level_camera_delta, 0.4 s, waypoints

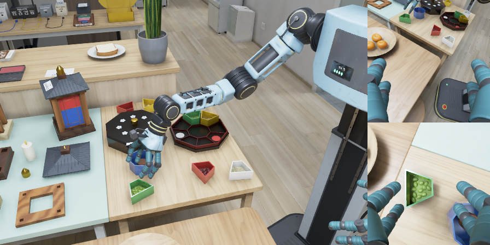R -146 711 764, -42 85 -30, -58 0 82, 75, tips 19 -46 131, 19 46 131, -19 45 131, -19 -46 131. L 350 515 421, -54 54 65, 69 -15 70, 112, tips 19 66 131, 19 -66 131, -19 -66 131, -19 66 131. Base. Camera 1611, 0 57 82, 100 0 0

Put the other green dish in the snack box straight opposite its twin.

R484510461496496506501t500500500i500500500m500500500r500500500 L500500500500500500500 B500500500
